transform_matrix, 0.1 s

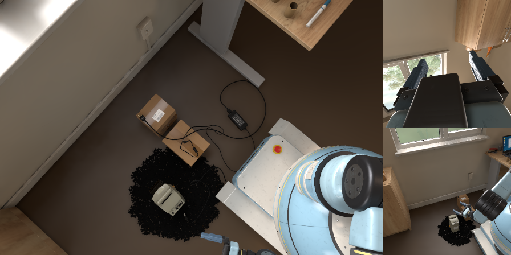R 318 445 605, 88 47 -7, -47 86 -20, 94. Camera 538 281 1764, 7 -12 -99, -76 -65 2
matrix: 0.034 -0.474 0.880 0.318 -0.209 0.858 0.470 0.445 -0.977 -0.200 -0.070 0.605; gripper: 0.094

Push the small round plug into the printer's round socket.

matrix: 0.036 -0.465 0.884 0.320 -0.228 0.858 0.461 0.443 -0.973 -0.218 -0.075 0.602
